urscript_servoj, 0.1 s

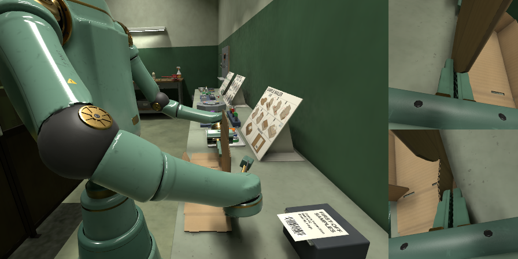R joints 44 40 -76 68 138 -56 -71, 435 -158 40, 1 77 -64, 98 -13 -13, 3. L joints 23 15 -16 59 116 -95 -72, 441 110 60, 0 -91 -41, -100 0 -1, 3. Torso joints 482. Base. Camera 358 -666 419, -3 95 -31, 100 2 -3
servoj([0.7690, 0.7033, -1.3258, 1.1948, 2.4016, -0.9753, -1.2435]) # right
rq_move(248) # right
servoj([0.4016, 0.2690, -0.2865, 1.0248, 2.0326, -1.6566, -1.2574]) # left
rq_move(249) # left
set_torso([0.482])
set_base([0.000, 0.000, 0.0000])

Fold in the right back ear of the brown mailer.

servoj([0.8181, 0.7681, -1.4765, 1.4136, 2.1696, -0.7537, -0.9336]) # right
rq_move(240) # right
servoj([0.4019, 0.2670, -0.2891, 1.0174, 2.0225, -1.6542, -1.2617]) # left
rq_move(255) # left
set_base([0.000, 0.000, 0.0002])
